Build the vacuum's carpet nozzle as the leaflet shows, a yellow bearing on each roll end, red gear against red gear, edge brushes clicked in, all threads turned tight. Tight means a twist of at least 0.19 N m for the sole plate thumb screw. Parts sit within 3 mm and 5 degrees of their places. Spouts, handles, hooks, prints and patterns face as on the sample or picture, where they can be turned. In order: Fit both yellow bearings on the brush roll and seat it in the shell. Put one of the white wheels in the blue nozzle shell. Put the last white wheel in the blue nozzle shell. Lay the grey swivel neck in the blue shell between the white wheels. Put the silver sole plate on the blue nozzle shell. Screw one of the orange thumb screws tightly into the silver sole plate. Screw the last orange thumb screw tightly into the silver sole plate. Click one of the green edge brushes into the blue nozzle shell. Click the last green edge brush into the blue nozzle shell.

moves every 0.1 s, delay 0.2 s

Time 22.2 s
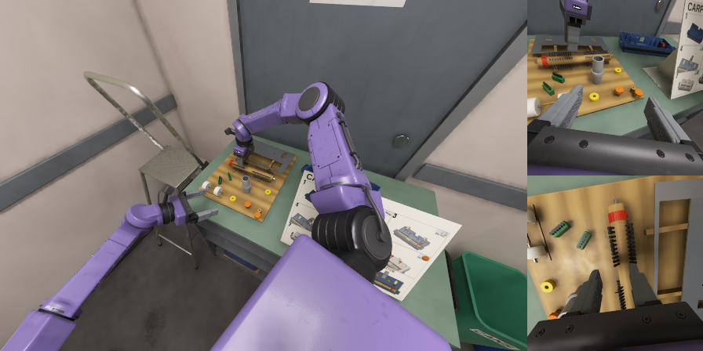C549 R476654404490599509542496591042e533555349 L451640339575538554558499419094e401603227 E451549

R508512502
R504507500499501498500
R502504500500500499500
hold
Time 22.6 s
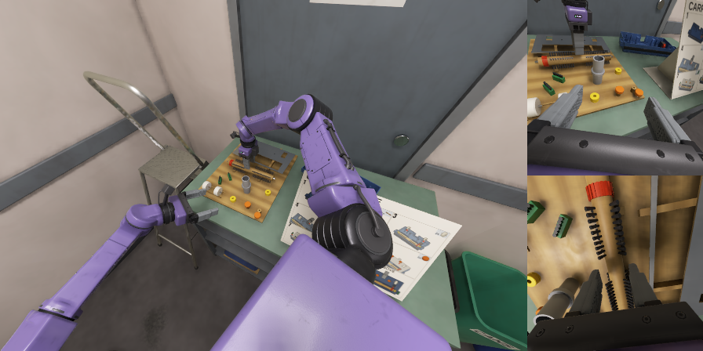C549 R483660405499600500544500590042e529561350 L451640339575538554559499419094e401603227 E451549

hold
R499499500
hold
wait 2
R500499499
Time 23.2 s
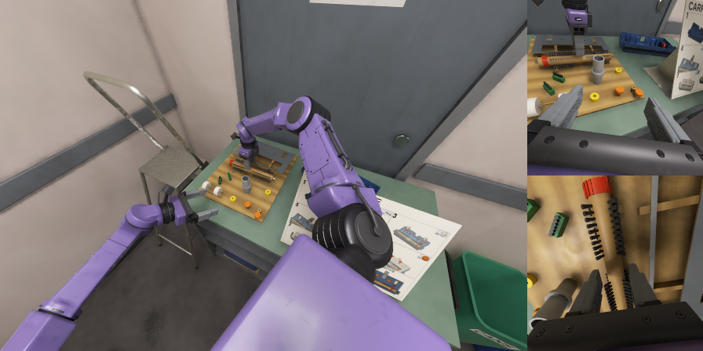C549 R483661405500600500544500590042e528562350 L451640339575538554559499419094e401603227 E451549

hold
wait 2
R500503500
R500507500
R499514499
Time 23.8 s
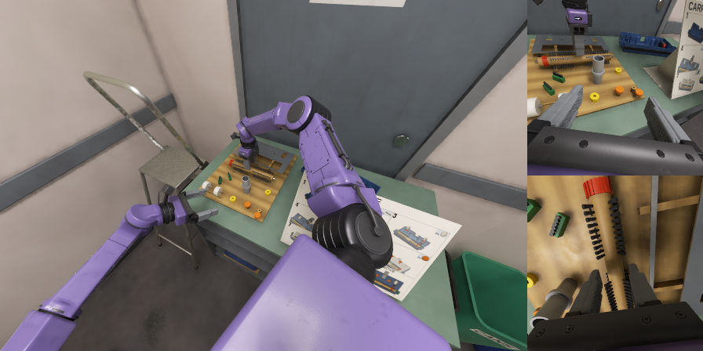C549 R483661405500600500544500590042e528562350 L451640339575538554559499419094e401603227 E451549

R499518499
R499522499
R500521500
R500517500
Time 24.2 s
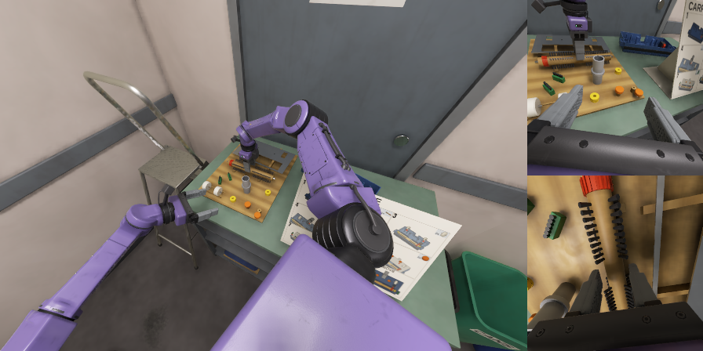C549 R483666405500600500544500590042e527565350 L451640339575538554559500419094e401603227 E451549

R500512500
hold
R500502500
hold
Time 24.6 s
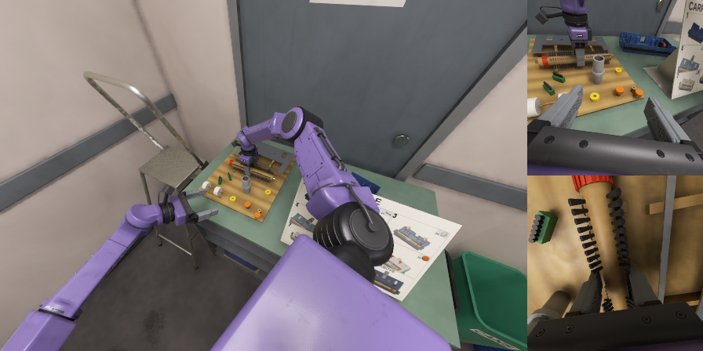C549 R483672405500600500544500590042e525569350 L451640339575538554559499419094e401603227 E451549

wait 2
R500500500500500500460
R500500500500500500460
R500500500500500500471
hold
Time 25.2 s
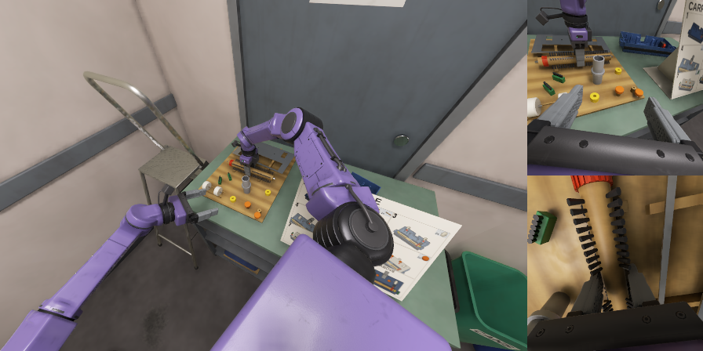C549 R483672405500600500544500590029e525570350 L451640339575538554559499419094e401603227 E451549

R500499499
R500495499
R500490500
R499480500501500500500e502484499
R497472500502500500500e503477497
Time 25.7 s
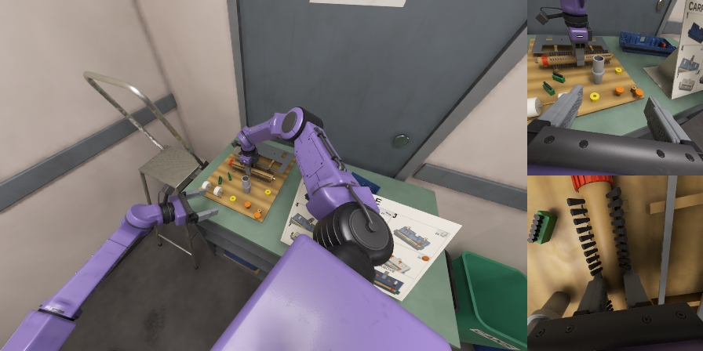C549 R483672405500600500544500590029e525569350 L451640339575538554559499419094e401603227 E451549

R493461500504500501500
R488453500507501502500
R482445500511502503500
R478442500514502504500
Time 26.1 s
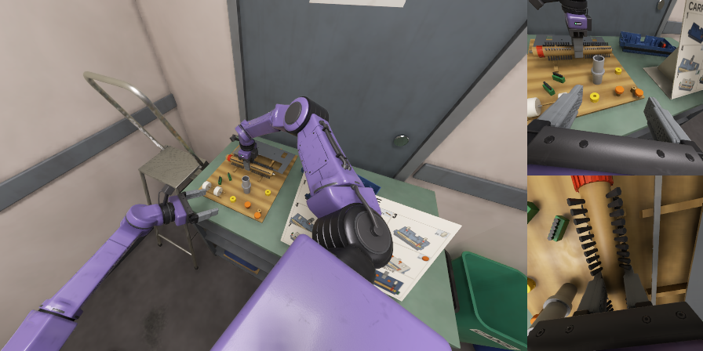C549 R481661405499600503544497590029e527562350 L451640339575538554558499419094e401603227 E451549

R475440500516502504500
R473439501517502505500e500458481
R472440500517502505500
R473442500517503506500
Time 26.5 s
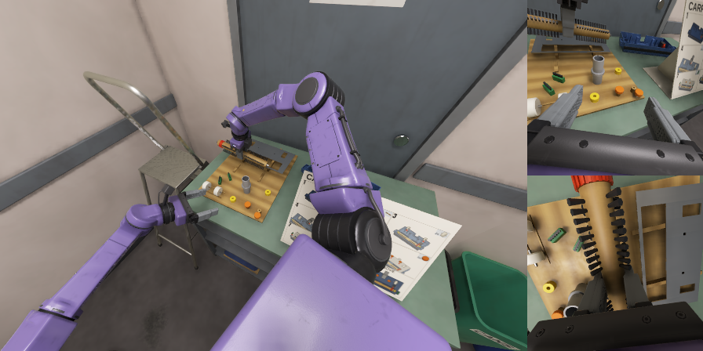C549 R473641405495598521547484587029e530548346 L451640339575538554558499419094e401603227 E451549

R475448497517503508500
R477455495517503510500
R480465491516503512500
R482472489515503514500e496472475
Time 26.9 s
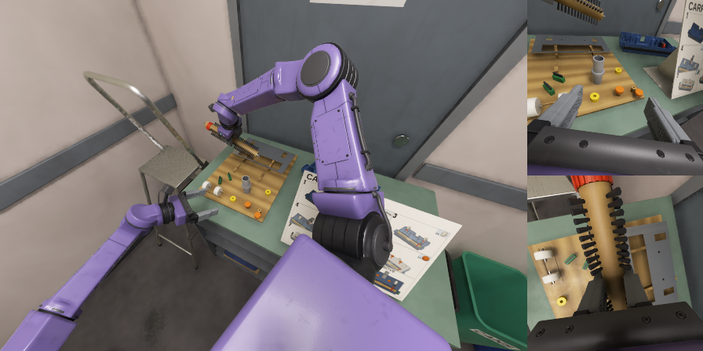C549 R464620405488590541552470580029e530534338 L451640339575538554558499419094e401603227 E451549

R483477487514503517500
R484479486514503518500
R485481485513503518500e486478472
R486482484512503517500e499487485
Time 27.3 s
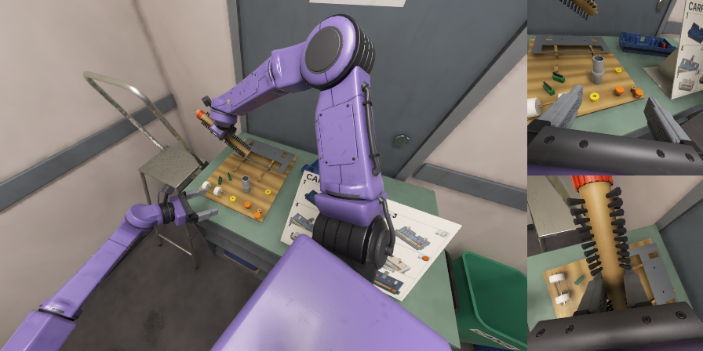C549 R457610402474577558561466572029e529524329 L451640339575538554558499419094e401603227 E451549

R487484483512503518500e518500503
R489487483512502519500e529510516
R494494480513501520500e530517523
R499503476512501520500e525521525
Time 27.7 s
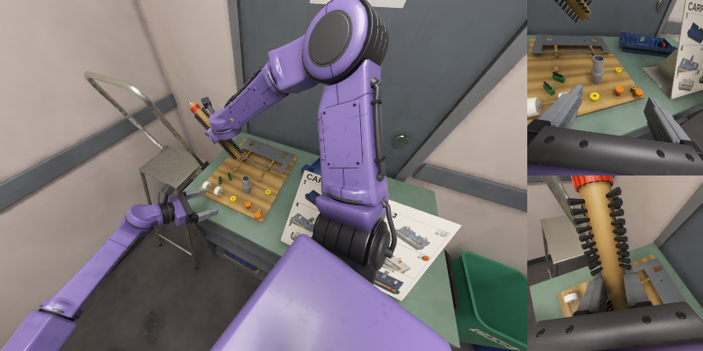C549 R453605396462560570570469564029e528518323 L451640339575538554558499419094e402603227 E451549

R505514470512501520500e517524526
R510522466511500521500e505526524
R514527464511500521500e492527523
R516530463510499521500
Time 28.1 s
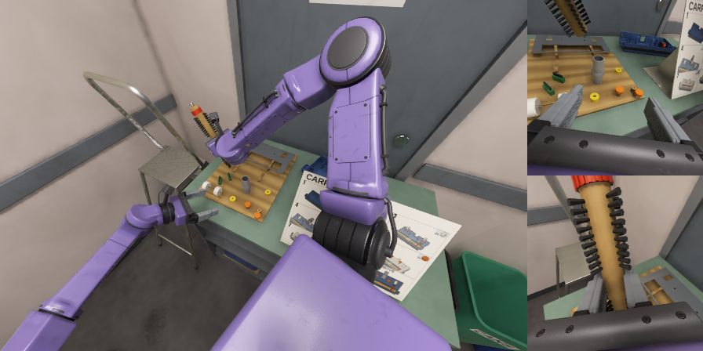C549 R453607387451538578578478559029e537525331 L451640339575538554559500419094e401603227 E451549

R517531464509499520500
R516531465509499518500
R514532470508499515500
R510531477506499512500
